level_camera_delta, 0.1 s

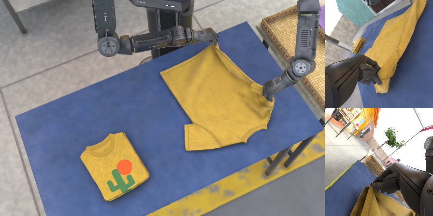R 176 1418 1032, 51 86 4, 81 -50 32, 0, tips 14 35 105, 19 46 107, 4 43 105, -11 39 103, -23 40 92. L 388 1394 734, 2 99 -14, 99 0 13, 0, tips 13 -67 90, 19 -42 101, 5 -29 99, -11 -41 103, -23 -42 92. Base. Camera 2268, -4 90 44, 100 4 0

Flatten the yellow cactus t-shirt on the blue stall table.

R497499498499500501500t506544469i496472485m500487492r500500500l500500500 L495500497t504494495i498507497m500502499r500500500l500500500 B500500500
